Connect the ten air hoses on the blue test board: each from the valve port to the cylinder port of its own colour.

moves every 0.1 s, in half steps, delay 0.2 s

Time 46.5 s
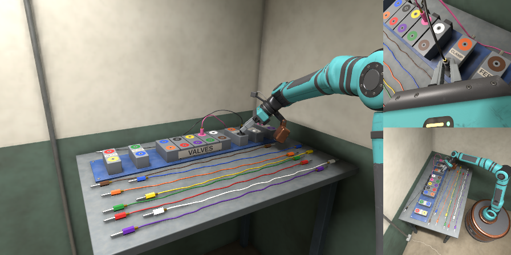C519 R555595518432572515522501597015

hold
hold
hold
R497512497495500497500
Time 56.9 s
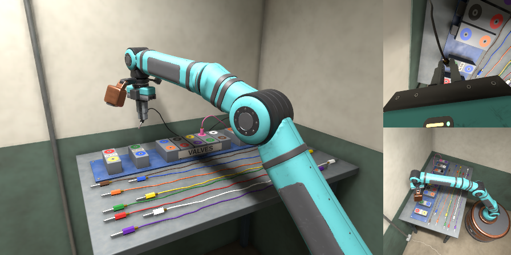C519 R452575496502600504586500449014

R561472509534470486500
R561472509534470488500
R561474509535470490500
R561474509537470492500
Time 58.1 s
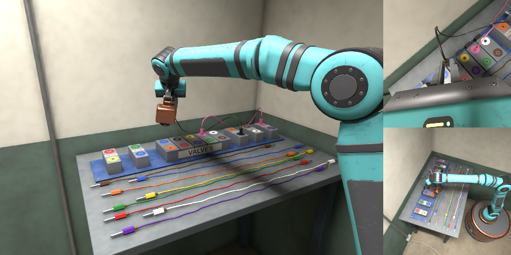C519 R481564501500577564600500500014

R506574501
R502570500
R502556498
R502538498
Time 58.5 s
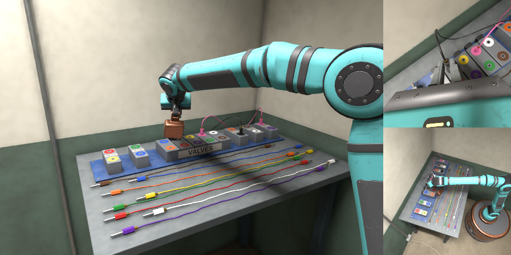C519 R484576502497573568600500505014

R502518498
R503506497
hold
hold
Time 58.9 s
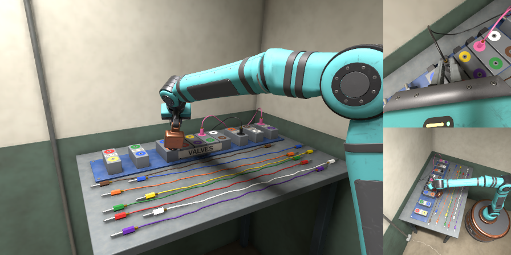C519 R484584502497573568600500505014

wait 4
R500496498
hold
hold
R502498500
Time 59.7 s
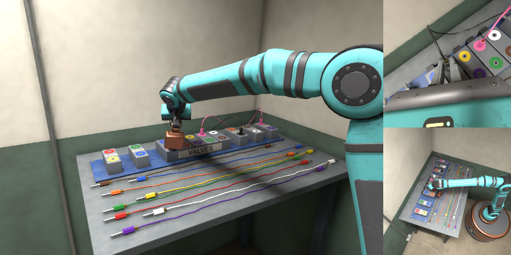C519 R484584502497574568600500505014

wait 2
R502504500502500502500
R502512500
R502520500503500503500
R502524500
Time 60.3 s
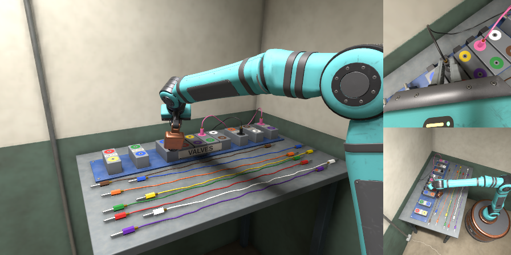C519 R484585502497573568600500505014

R502524500
R504526499
R503528497
R502532500
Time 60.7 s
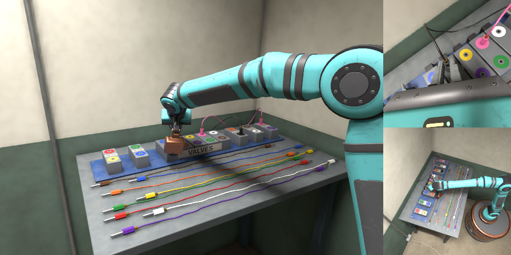C519 R484589502496572569600501505014

R502532500
R502536500496500499500
R502538500
R500542502491500498500
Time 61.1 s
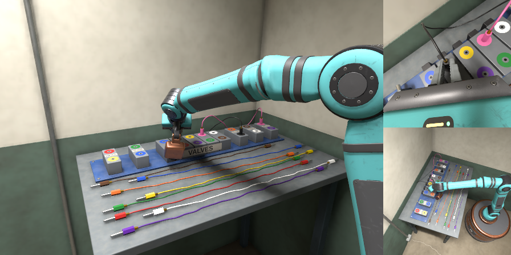C519 R484593502495572570600502505014

R500538502
R500534502
hold
hold
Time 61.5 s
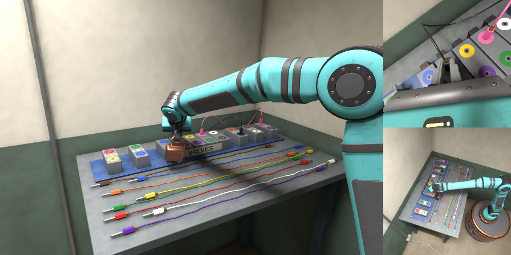C519 R484596502496572569600501505014

hold
hold
R502514500494502499500
R502498500498502500500
R502496500
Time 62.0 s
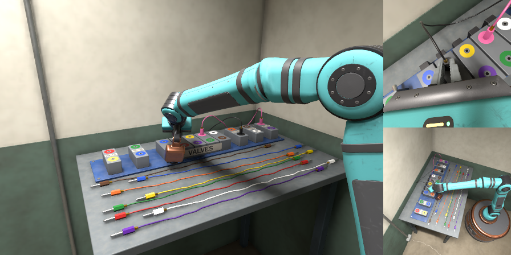C519 R484596502496572570600501505014

R502494500498500500510
hold
hold
R502496498
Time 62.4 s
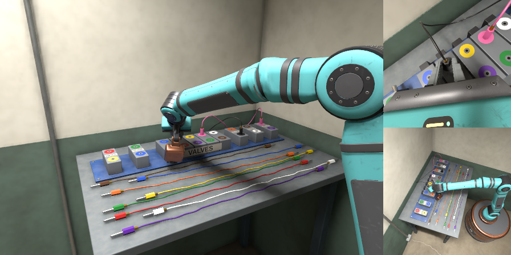C519 R484596502496572569600501504024

R502494498
R503484493
R502466489500502502500
R502442481499506504500
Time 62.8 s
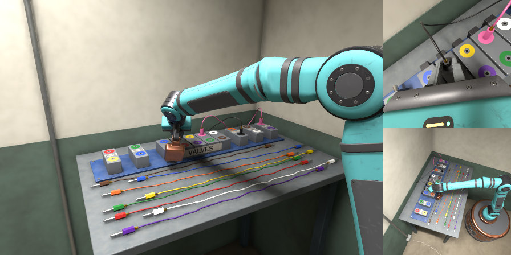C519 R484596502496573569600501505024

R503424475498514509500
R507414470498528517500
R515412468496544528500
R536428467497562540500
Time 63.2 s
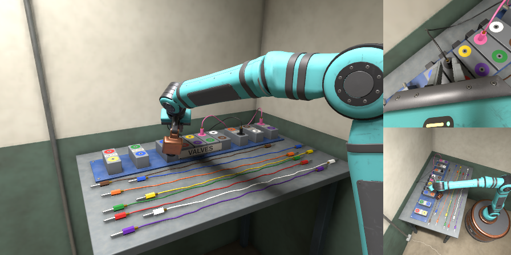C519 R484586499497573568600504500024

R560444468497578552500
R596472470503592559500
R623494472506602564500
R641512480511608567500
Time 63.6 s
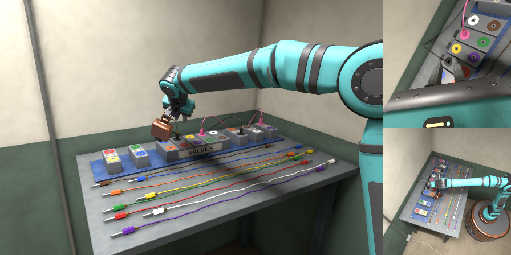C519 R491575493505575566589527463024

R649520487515610568500
R649522497519612567500
R646526504523612567500
R644524513527612566500
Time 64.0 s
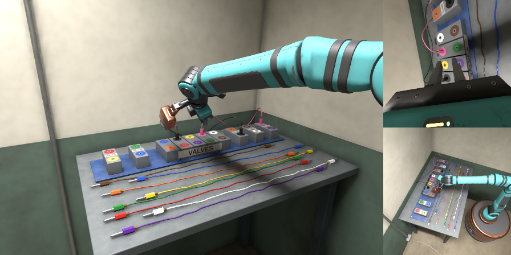C519 R514577490517575564534557425024

R642526519531612565500
R639524526534612562500
R637524533536612561500
R634524538540612559500
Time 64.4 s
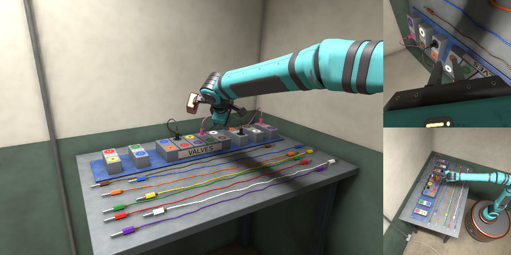C519 R539581493529574560459567438024

R629524545544610558500
R622526550547608555500
R613528556550604550500
R598534554549596544500
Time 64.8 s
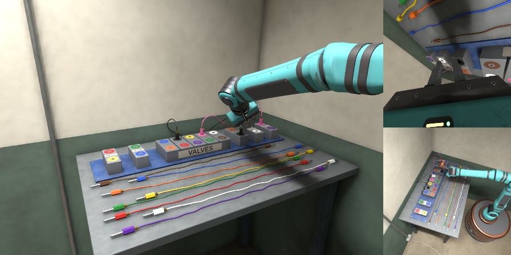C519 R561586500541574554413550497024

R581540549547584537500
R560546538541570528500
R541550528533556521500
R524544517525540513500
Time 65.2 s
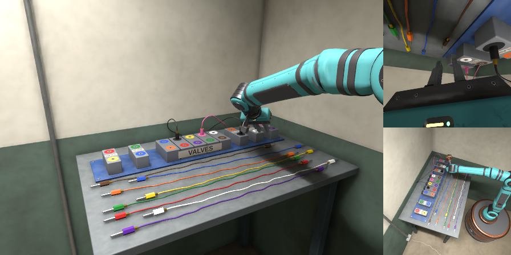C519 R578592509550572549419518556024

R514536509518528508500
R509522502512516506500
R504512501507510503500
R502504500
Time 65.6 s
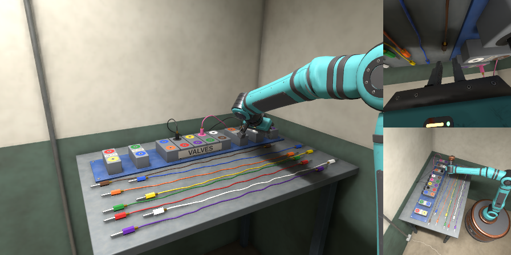C519 R583600512556569546434502575024

R500500498502502500500
R500498498
hold
hold
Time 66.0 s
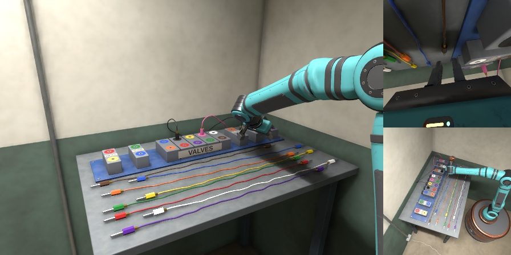C519 R583601512556568546437500577024

hold
hold
hold
R497498497
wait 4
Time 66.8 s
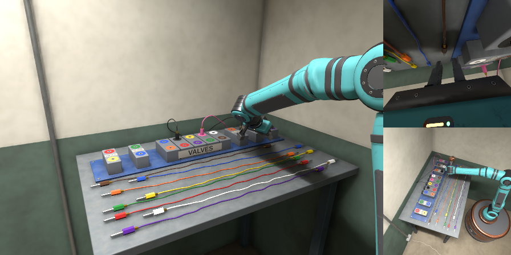C519 R583602512556568546437500577024

R502504500
R504512501
R509524504
R509532504
R509534504
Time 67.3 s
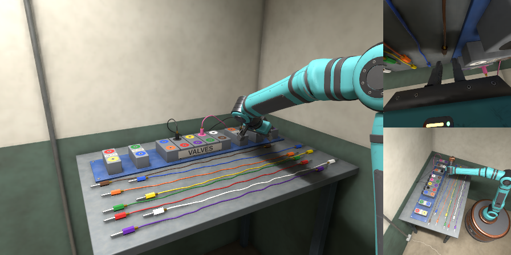C519 R583603512556568546437500577024

R507534503
R504526501
R502520500
R500510498
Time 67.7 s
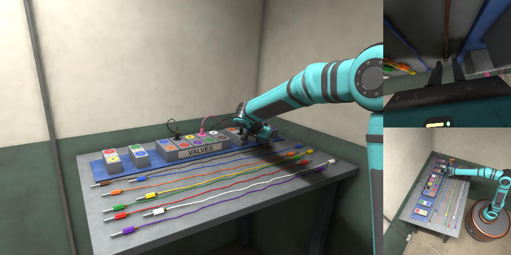C519 R585609513556568546437500577024

R500506498
hold
R500502498
R500502498500500500476
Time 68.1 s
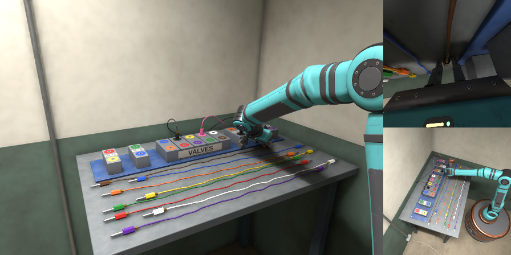C519 R585612514556568546437500577024

hold
hold
hold
hold
hold
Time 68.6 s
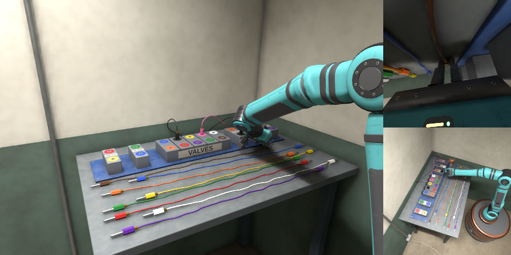C519 R585612513557568546437500577014

R500492500497502503500
R498482498495506505500
R497460497492512512500
R493438495489518517500
R487420497485524524500
R480412500481526527500
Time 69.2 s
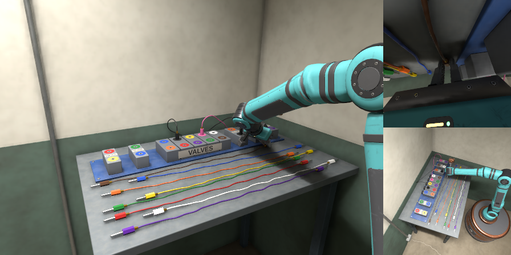C519 R584610513556571543439500579014

R472414504482530531500
R467416507482530531500
R468420511485532532500
R469424515487530534500
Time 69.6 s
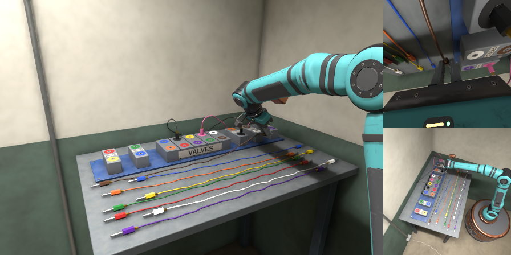C519 R582598513551581530450500586014

R476430520488530536500
R481434523489530535500
R488440529491530535500
R491444533493532534500
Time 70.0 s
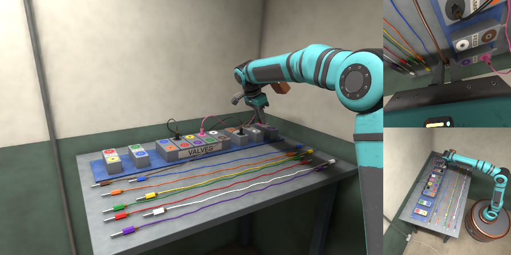C519 R576583516536593512469500595014

R493446534494532536500
R496450536496532536500
R496452536498530537500
R495456534500530537500
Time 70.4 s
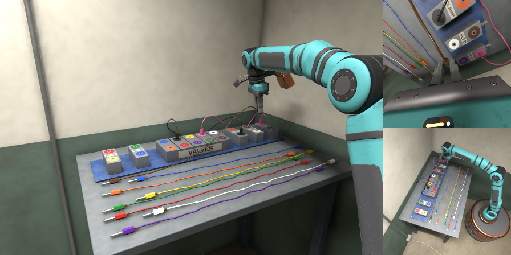C519 R574573522517599502487500599014

R495460532502530536500
R493466530502530536500
R490470529504530536500
R490476529506530536500
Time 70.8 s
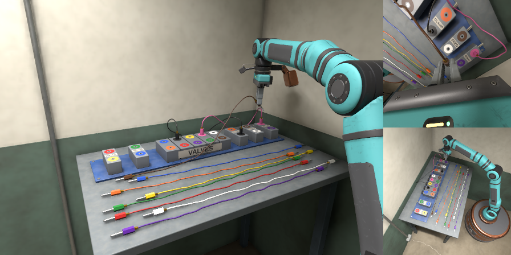C519 R574566528495600500506500600014

R488482527508532535500
R488484527510532537500
R485488526512532536500
R487492525514530534500
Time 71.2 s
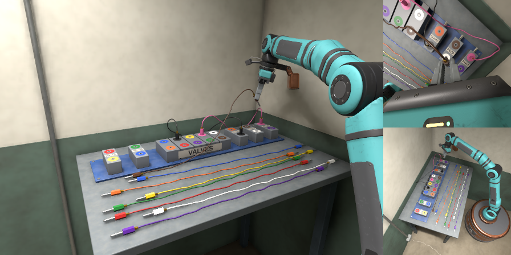C519 R572562533477597505521500598014

R485494524516530533500
R484496522517530531500
R484502522517530531500
R486510522519530529500
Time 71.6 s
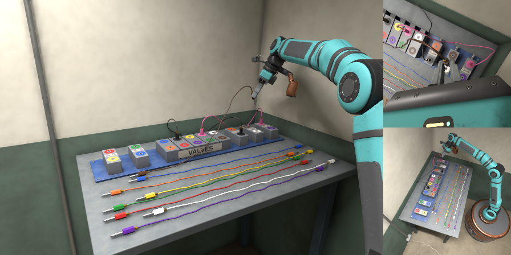C519 R570561539457588519541500591014

R488528519516526525500
R491548514514520517500
R494566508508512510500
R497576503
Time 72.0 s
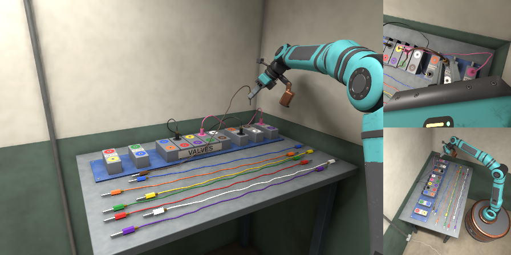C519 R567563543447577536557500582014

R498576498
R500572498500500500500
R499556496
R501538496
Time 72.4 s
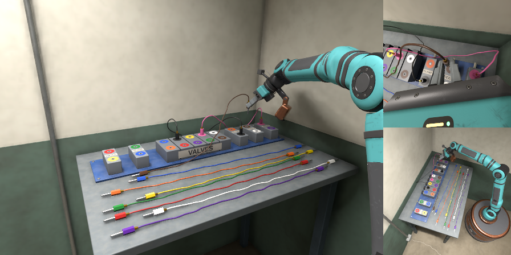C519 R566576545446573542561500579014

R499518496
hold
hold
hold
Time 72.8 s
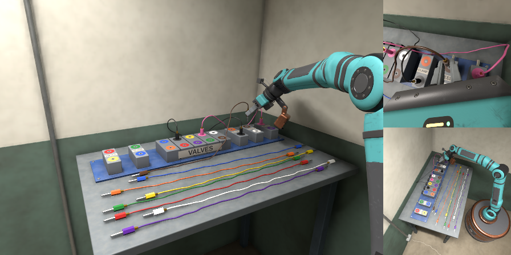C519 R566584545446573541561500579014

hold
R500504498500500502500
R500510498
R500520498498500502500
R499524496498500502500
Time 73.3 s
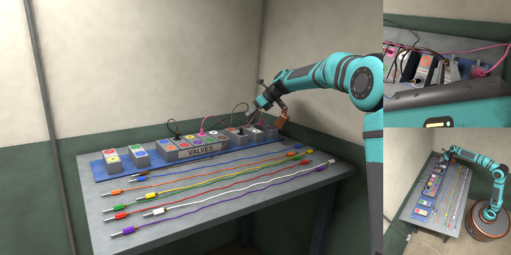C519 R566585545446573541561500579014

R499526496
R499524496
R500524498
R500524498
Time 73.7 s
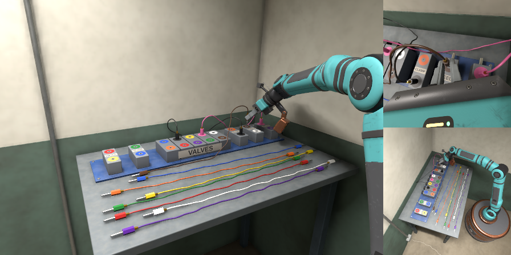C519 R566589544445572541561502579014

R500526498
R500530498
R500538498
R498538498497500497500
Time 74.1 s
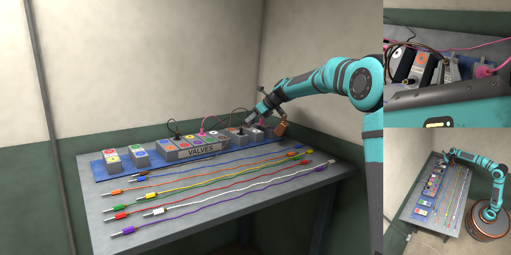C519 R566593544444572542561502579014

R498542498495500495500
R498548500492500494500
R496550501
R496548501492500492500
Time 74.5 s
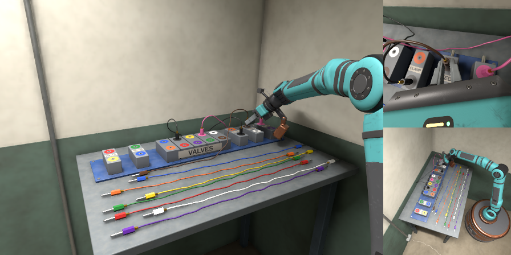C519 R566595544444571543561501579015

hold
R498528498495500495500
hold
hold
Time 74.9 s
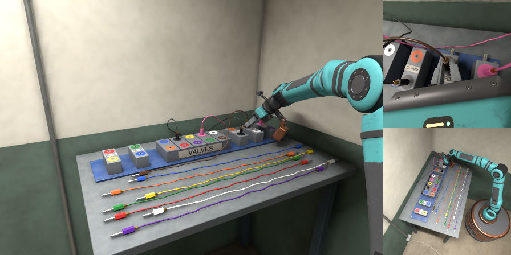C519 R566598544445572542561501579014

R498512498496500499500
R500498498498500500500
R500494498
R500494498498500502510
hold
R499496496
hold
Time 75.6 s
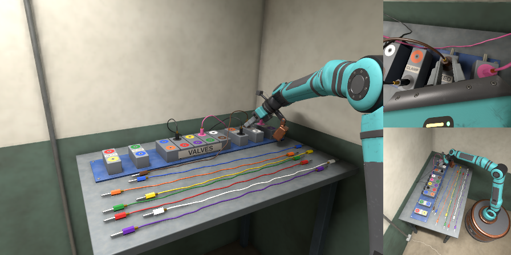C519 R566598545445572541561502579024

R499492496
R503482495
R506466492502498498500
R513444487503492495500
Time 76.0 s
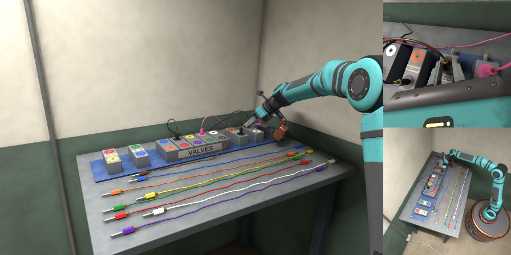C519 R566597544444572541561502579024

R517426484506486492500
R518414480512472489500
R513410477521458483500
R496416466530438477500
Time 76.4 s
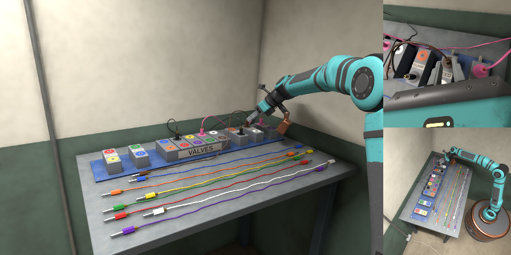C519 R569588543444573540557499582024

R471426453537424475500
R434440435545412473500
R406456419552406474500
R382470406556402477500
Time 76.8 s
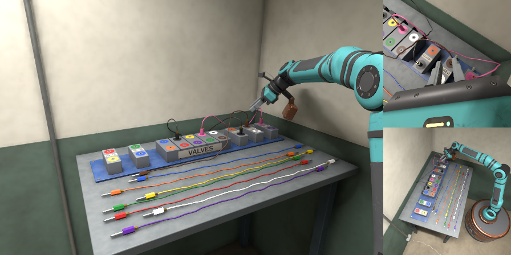C519 R567575537441574531522477595024

R371482400557400481500
R366494399558400485500
R365498399559400487500
R366504397557400491500
